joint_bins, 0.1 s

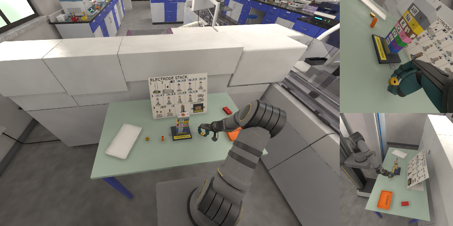R joints 44 42 12 111 64 30 -128, 451 -129 38, -1 1 -100, 82 57 0, 17, tips 12 25 104, 20 54 105, 5 55 105. Torso joints 592. Base. Head -8 48. Camera 18 147 763, 66 -9 -74, -14 -99 0

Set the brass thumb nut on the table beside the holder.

128 128 128 128 128 128 128 7 128 128 128 128 128 128 128 128 128 128 128 128 128 128 128
